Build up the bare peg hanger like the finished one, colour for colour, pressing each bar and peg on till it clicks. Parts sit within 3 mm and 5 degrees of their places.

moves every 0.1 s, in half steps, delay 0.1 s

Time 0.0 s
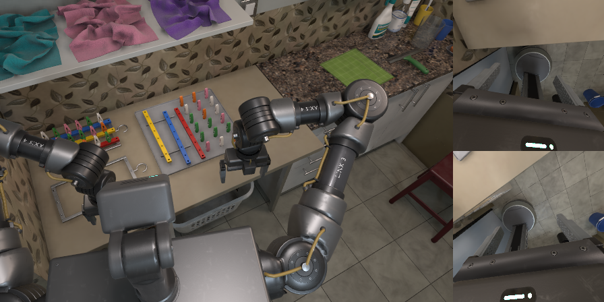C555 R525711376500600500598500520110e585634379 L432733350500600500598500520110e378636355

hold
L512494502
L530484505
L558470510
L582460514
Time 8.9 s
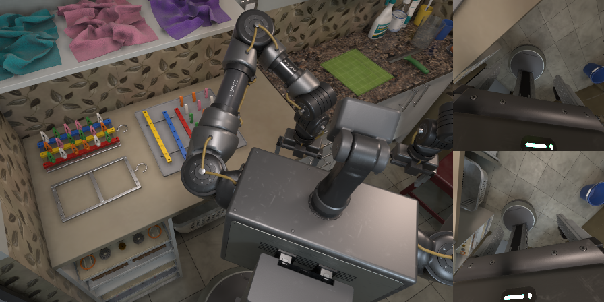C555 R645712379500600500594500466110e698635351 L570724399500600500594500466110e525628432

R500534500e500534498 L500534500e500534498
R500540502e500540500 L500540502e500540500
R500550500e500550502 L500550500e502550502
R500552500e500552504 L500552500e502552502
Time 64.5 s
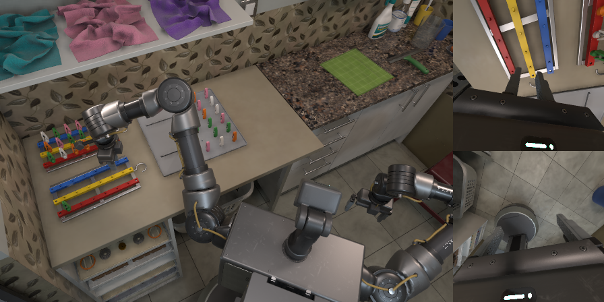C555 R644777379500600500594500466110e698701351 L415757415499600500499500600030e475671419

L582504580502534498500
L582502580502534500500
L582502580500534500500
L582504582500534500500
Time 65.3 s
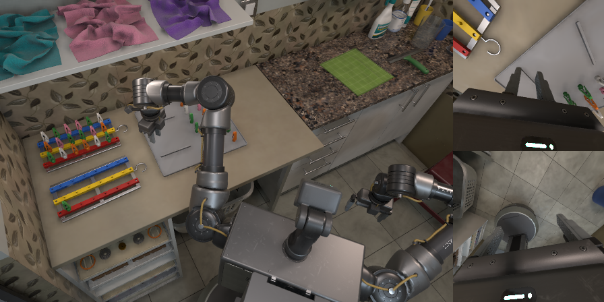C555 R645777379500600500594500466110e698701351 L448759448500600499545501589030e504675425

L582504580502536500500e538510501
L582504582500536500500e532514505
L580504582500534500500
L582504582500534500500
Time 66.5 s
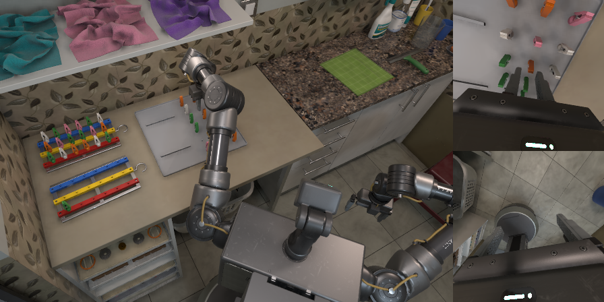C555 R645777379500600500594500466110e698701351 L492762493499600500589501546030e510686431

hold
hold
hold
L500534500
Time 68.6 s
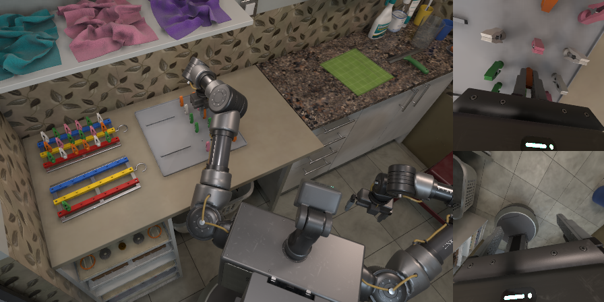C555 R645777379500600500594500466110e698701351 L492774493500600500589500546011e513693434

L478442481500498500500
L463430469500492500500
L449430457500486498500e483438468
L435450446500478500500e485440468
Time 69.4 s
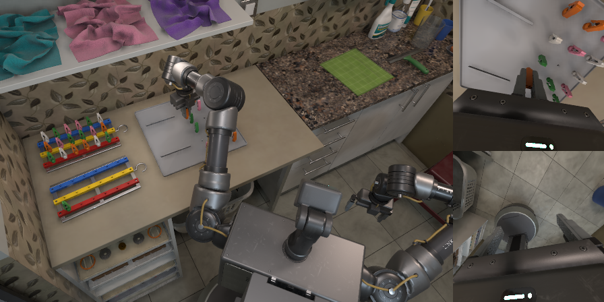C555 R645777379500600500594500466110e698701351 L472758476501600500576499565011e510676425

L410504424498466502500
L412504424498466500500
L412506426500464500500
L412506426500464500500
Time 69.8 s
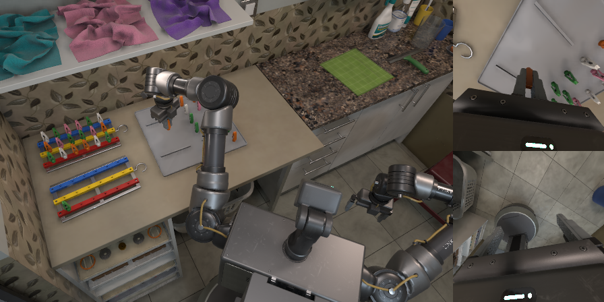C555 R645777379500600500594500466110e698701351 L457759462500600500561500579011e505673424

L412506426498464502500
L412506424498464500500
L412506426500464500500
L410506426500466500500
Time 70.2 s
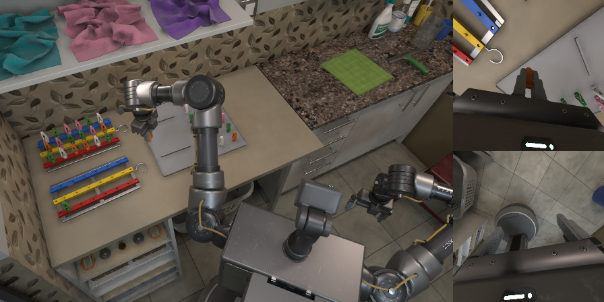C555 R645777379500600500594500466110e698701351 L437760445501600500536500593011e495672423

L410504426500466502500
L412504426498466502500
L412504426500464500500
L412506426500464500500
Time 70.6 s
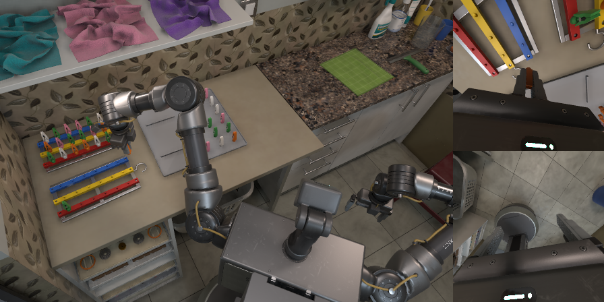C555 R645777379500600500594500466110e698701351 L421761432500600500515500599011e481672421

L412506426500464500500e417498468
L412506424498464502500e417498462
L412504426500466502500
L412504426500466502500
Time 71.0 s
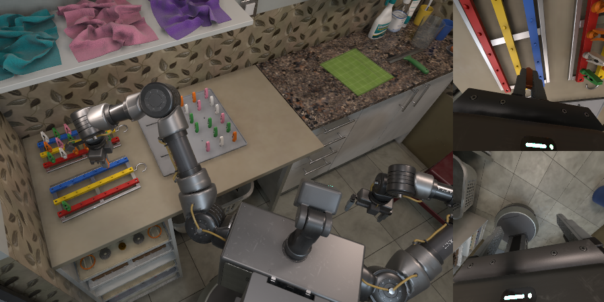C555 R644777379500600500594500466110e698701351 L404762416500600500490500600011e464672414

L412506426500466500500
L412506426500464500500
L412506426500464500500
L418506430500468502500
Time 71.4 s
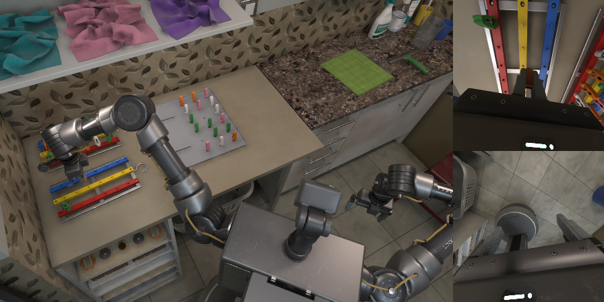C555 R644777379500600500594500466110e698701351 L384763399501600500463500593011e447673404

L428508438500472502500
L447514457500482502500
L467520473
L484516488
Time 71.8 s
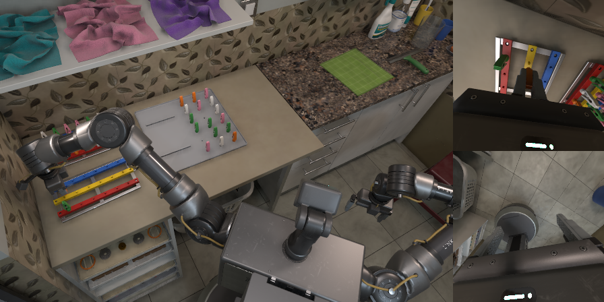C555 R644777379500600500594500466110e698701351 L371766388500600501448500586011e434677392

hold
hold
hold
L502500500
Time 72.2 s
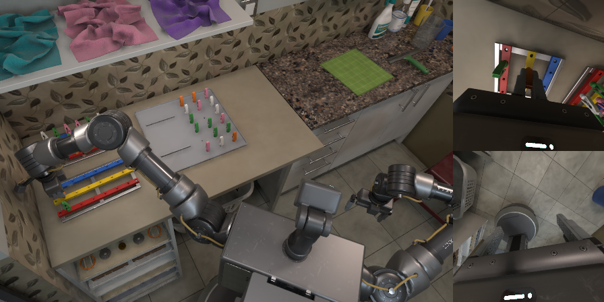C555 R645777379500600500594500466110e698701351 L370767387500600500448500586011e432679392

hold
L500504500
L500508500
L500520500
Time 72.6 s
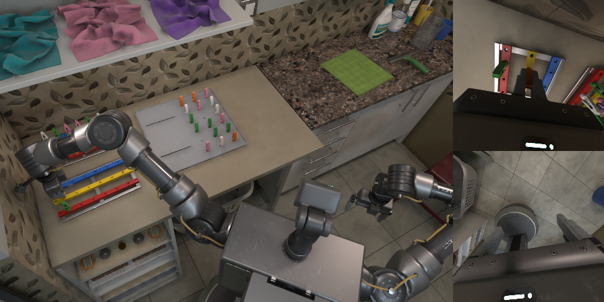C555 R645777379500600500594500466110e698701351 L370768387500600500449500586011e432679392

L500528500
L500534500
L500542500e490518502
L500542500
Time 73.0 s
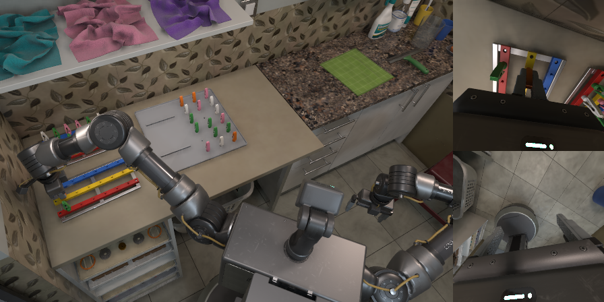C555 R645778379500600500594500466110e698701351 L370770387498600501449498586011e432680393

L500530500
L500514500
L500500500
L500496500
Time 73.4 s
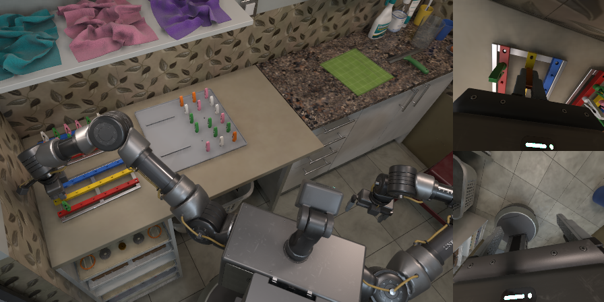C555 R645778379500600500594500466110e698701351 L370770387499600500449499586011e432680392

hold
L500494500500500500500
hold
hold
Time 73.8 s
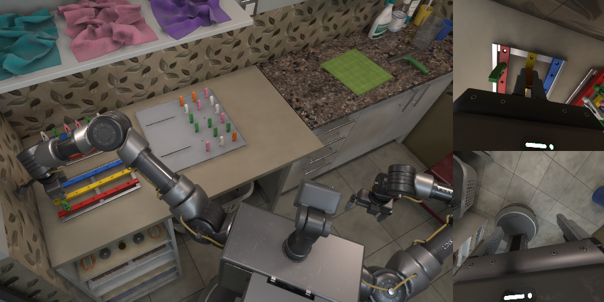C555 R645777379500600500594500466110e698701351 L370770387500600500449500586011e432680392

hold
L502500498
L502502498500500500519
L502502500
hold
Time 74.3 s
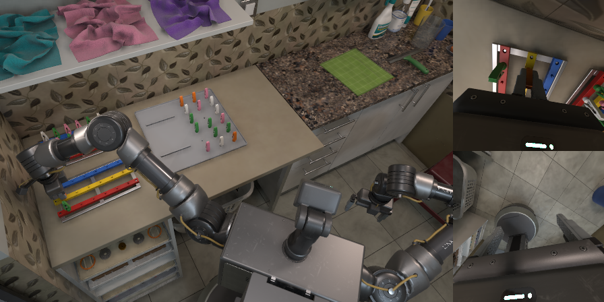C555 R644777379500600500594500466110e698701351 L370770387500600500449500586011e432680392

hold
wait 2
L500496498
L500470498
L500440500e510478492
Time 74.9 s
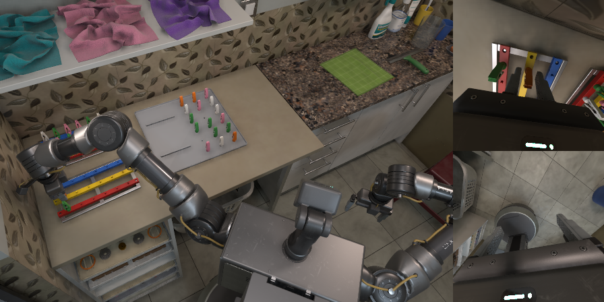C555 R645777379500600500594500466110e698701351 L370770387500600500449500586030e432680392

L504426504
L512434510
L533460533500508500500
L553482557500516500500
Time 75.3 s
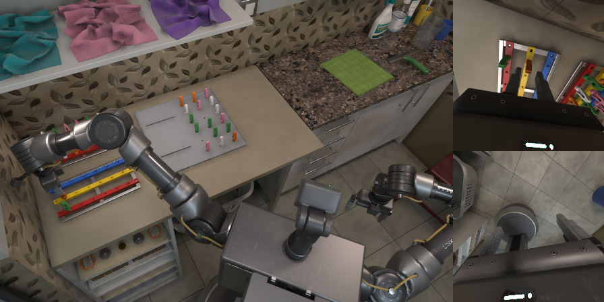C555 R645777379500600500594500466110e698701351 L371758388500600500449500586030e435675390

L572498578500528500500
L580504586500534500500
L584504586500538500500
L584504586500540498500e575494554
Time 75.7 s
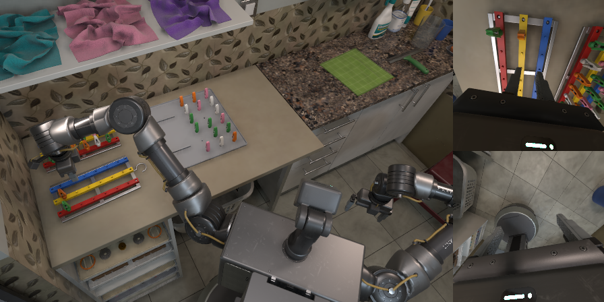C555 R645777379500600500594500466110e698701351 L383756402499600500464500593030e447673402

L584504588500540498500e575492544
L584504588500540498500e575498542
L584504588500540500500e575504544
L584504588500540500500
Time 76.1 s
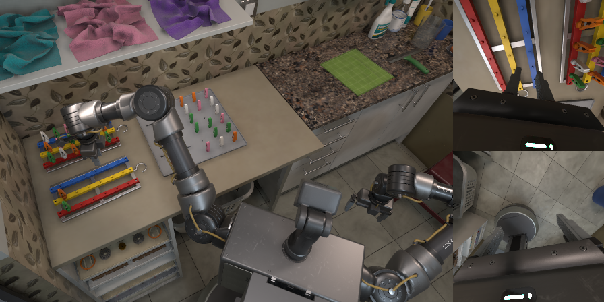C555 R644777379500600500594500466110e698701351 L400757420500600500491500600030e462672413

L584504588502540500500
L584504588502540498500
L584504590500540498500
L584504590500540500500
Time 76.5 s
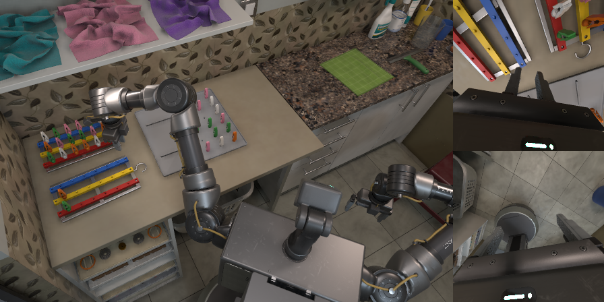C555 R645777379500600500594500466110e698701351 L416758438500600500519500598030e476674421

L584504588500540500500e556510517
L586504588502542500500e548510513
L584502586502540498500e538512513
L582504586500540498500e532516515
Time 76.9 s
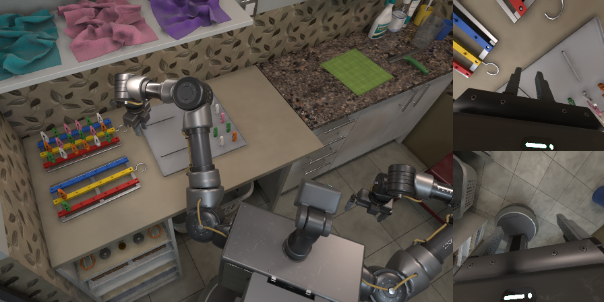C555 R645777379500600500594500466110e698701351 L433759456500600500546500589030e488677425

L582504588500540500500e524514513
L582506588500540500500e516516510
L584504588502540500500e508520512
L584504588502540500500
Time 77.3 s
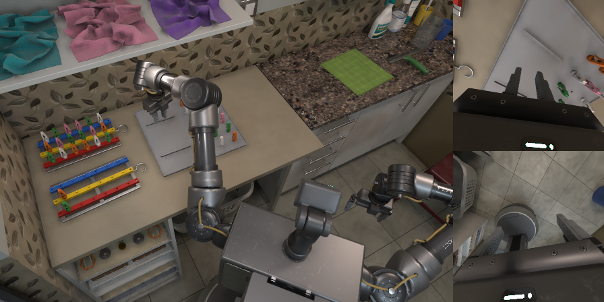C555 R644777379500600500594500466110e698701351 L448760472500600499566501575030e493680428

L580504586502538500500
L576506582500536498500
L560510566500526498500
L541512545502514498500
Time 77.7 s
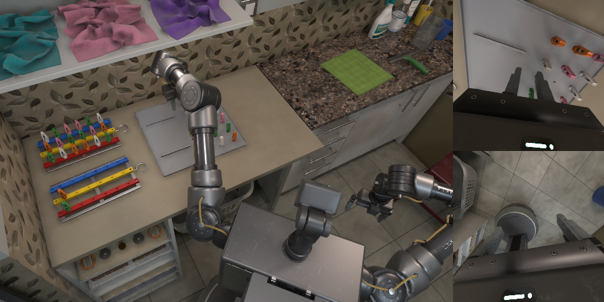C555 R645777379500600500594500466110e698701351 L465761490499600500584501554030e490687432

L519510523
hold
L502498500500500500500
L500498500
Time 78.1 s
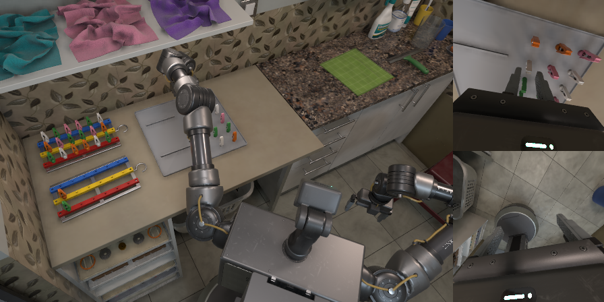C555 R645777379500600500594500466110e698701351 L472763498500600500589500546030e487692434

hold
hold
L500534500
L500562500
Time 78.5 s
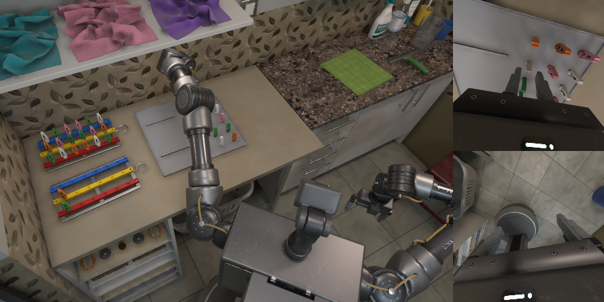C555 R645777379500600500594500466110e698701351 L472762498500600500589500546030e487692434

L500566500
L500544502
L500522500
L500508498
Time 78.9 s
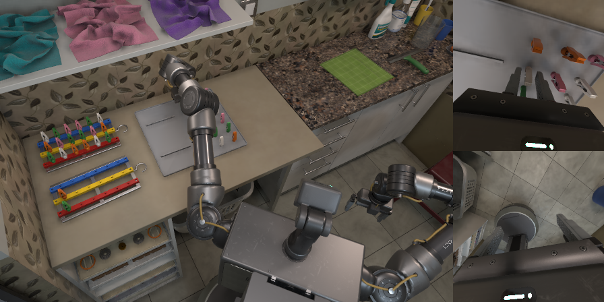C555 R645777379500600500594500466110e698701351 L472774498500600500589500546030e491698437

hold
hold
L500500500500500500470
hold
